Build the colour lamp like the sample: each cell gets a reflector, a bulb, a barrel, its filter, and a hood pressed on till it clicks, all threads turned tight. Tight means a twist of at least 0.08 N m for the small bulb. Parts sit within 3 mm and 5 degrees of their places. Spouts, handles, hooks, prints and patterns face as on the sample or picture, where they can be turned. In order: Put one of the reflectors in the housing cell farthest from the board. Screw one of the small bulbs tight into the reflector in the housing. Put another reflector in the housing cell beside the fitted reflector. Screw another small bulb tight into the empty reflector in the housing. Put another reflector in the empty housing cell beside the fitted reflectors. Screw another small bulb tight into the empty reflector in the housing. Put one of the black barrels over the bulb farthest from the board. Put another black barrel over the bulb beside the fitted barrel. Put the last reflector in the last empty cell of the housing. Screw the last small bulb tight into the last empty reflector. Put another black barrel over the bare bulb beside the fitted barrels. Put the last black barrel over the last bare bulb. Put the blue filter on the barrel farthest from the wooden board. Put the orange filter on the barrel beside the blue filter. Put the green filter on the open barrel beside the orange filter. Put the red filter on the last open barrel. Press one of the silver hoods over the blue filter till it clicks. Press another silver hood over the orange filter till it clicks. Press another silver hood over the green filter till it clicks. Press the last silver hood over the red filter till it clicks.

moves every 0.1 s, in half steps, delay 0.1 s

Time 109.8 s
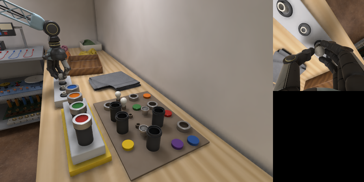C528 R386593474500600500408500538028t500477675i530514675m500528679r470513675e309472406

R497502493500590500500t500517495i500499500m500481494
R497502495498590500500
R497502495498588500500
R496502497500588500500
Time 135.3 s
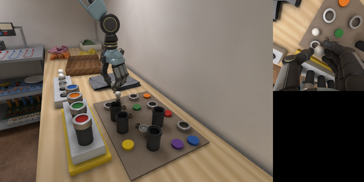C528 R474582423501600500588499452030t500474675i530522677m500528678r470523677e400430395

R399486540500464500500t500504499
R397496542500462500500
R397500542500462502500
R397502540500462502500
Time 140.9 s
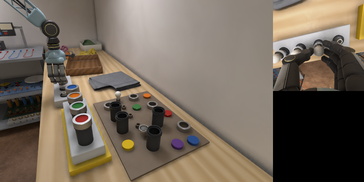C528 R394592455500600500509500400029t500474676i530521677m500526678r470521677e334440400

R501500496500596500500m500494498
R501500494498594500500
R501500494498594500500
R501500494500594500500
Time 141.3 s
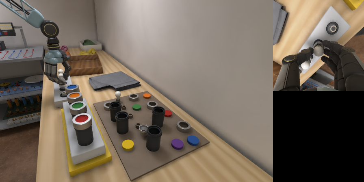C528 R394592455500600500444500417029t500473676i530521677m500525678r470521677e325447401

R501500494500592500500
R501500494500592502500
R499500492500590502500
R499500492500590502500
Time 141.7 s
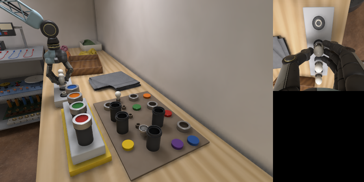C528 R394592456500600501405500469029t500473676i530521677m500526678r470521677e318453402

R499500494498590502500
R499500496498590502500
R497500493500590500500
R497500493500590500500e472532499
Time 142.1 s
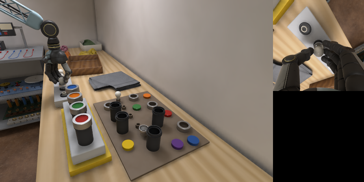C528 R394592455500600500406500533029t500473676i530521677m500526678r470521677e313460402

R497500495500588502500
R498500498500588502500
R499500496500588500500
R497498495500586500500
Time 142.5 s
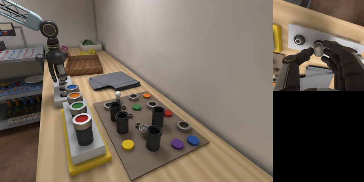C528 R394592455500600501444500583029t500474676i530521677m500527678r470521677e308466402

R496500497500586502500
R498500498500588502500
R498500498500588500500e484528501
R498500498500586500500
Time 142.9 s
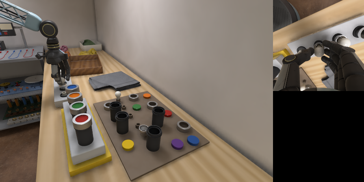C528 R394592455500600500503500600029t500475675i530521677m500527678r470521677e305471402

R498498498500586500500
R500498498500588502500t500505499i500499500m500490498
R500498498500588502500
R502498498500586500500e491524502
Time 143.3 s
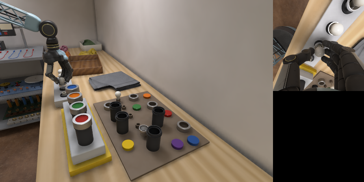C528 R394592455500600500560500580029t500476675i530520677m500529679r470521677e301475402

R502500498500562500500t500503499m500492498
R501500496500530500500t500502499i500501500r500501500
Rt500501500i500502501m500493498r500502501
hold
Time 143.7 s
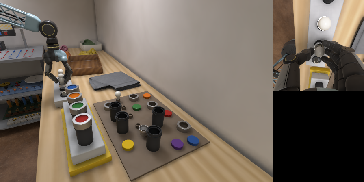C528 R394592455500600500585500553030t500475676i530520677m500528679r470522677e300479403

R500500500500500500500t500501500
Rm500493498
hold
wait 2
R502500498500498500500t500501500m500497499
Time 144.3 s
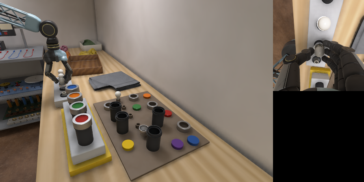C528 R394592455500600500585500553030t500475676i530521678m500528679r470523678e300479403

R503500496t500501500m500499500
R503498496500498500500t500499500m500501500
R502498498500498500500i500501500m500501500r500501500
R502500498500494500500t500498500i500502500m500501500r500502500
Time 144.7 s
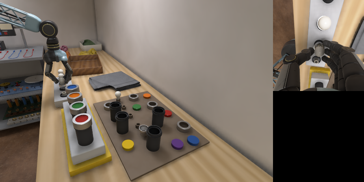C528 R394592455500600500584500554031t500474676i530521678m500529679r470523678e300479403

R500500500500490500500i500503500m500501500r500503500
R500500500500480500500t500494500i500506500m500505500r500506500
R500500500500466500500i500507500m500504499
R500500500500444500500m500501499r500504500
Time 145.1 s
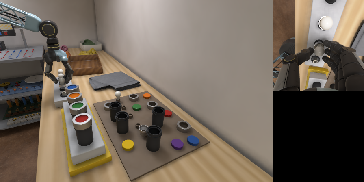C528 R394592455500600500580500560036t500472676i530525678m500531679r470526678e301478403

R500498500500424500500m500498499
R502498500500414500500e508484499
R502500500500412500500i500501500m500498500
R500500500500412498500
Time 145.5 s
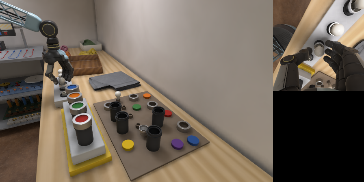C528 R394592455500600500542500591041t500467676i530530678m500532678r470530678e303474403

R500500500500412498500
R500498498500414500500
R500500500498414500500
R500500500498412500500
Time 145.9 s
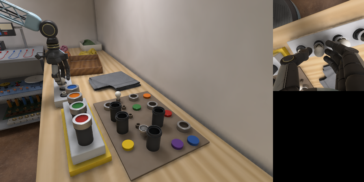C528 R394592455500600501481499598040t500467676i530530678m500531678r470530678e305470402

R500498500500412500500e514476499
R500498500500414500500
R500500500500414500500
R500500500500412500500
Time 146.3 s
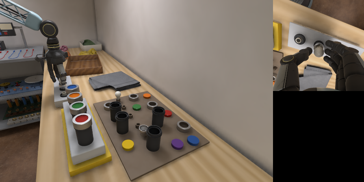C528 R394592454500600500427500569040t500467676i530530678m500531678r470530678e309465402

R502500498500410500500
R502498500500410500500
R500500500500410498500
R500500502500410498500e521474498
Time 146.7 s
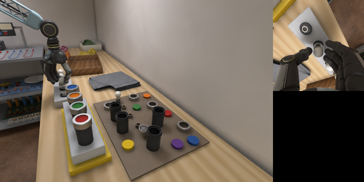C528 R394592454500600500401500512040t500467676i530530678m500531678r470530678e314458402

R500498500500410500500
R500498500500410500500
R500498500500410500500
R500500500500408500500
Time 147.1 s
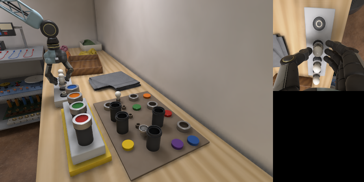C528 R394592455500600500414500449040t500467676i530530678m500531678r470530678e319452402

R500500500500406500500
R500500500500406500500
R500498500500406500500
R500498500500406498500
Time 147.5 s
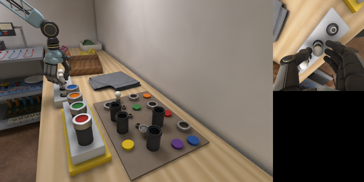C528 R394592455500600500464500407040t500467676i530530678m500531678r470530678e327445401

R500500500500404500500
R500500498500404500500
R502500500500402500500
R500498500500402500500
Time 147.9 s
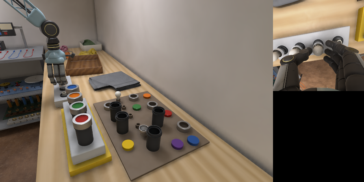C528 R394592455500600500531500405040t500467676i530530678m500531678r470530678e336439400

R500498500500400500500
R500498500500400500500
R500500500500404500500
R500500500500434500500
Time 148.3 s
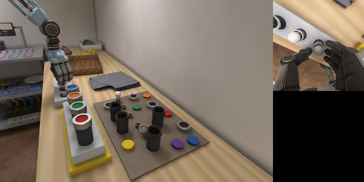C528 R394592455500600500586500448040t500467676i530530678m500531678r470530678e346433399

hold
R498498500500496500500
hold
Rt500503499i500499500m500499500r500499500
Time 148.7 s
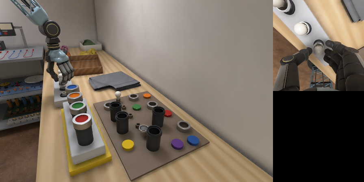C528 R394592455500600500597500476040t500467676i530530678m500531678r470530678e351431398

Rt500506499i500495500m500495500r500496500
R500500500500502500500
R500500500500506500500t500505500i500495500m500495500r500496500
R498500500500508500500t500501500i500501500m500499500r500501500
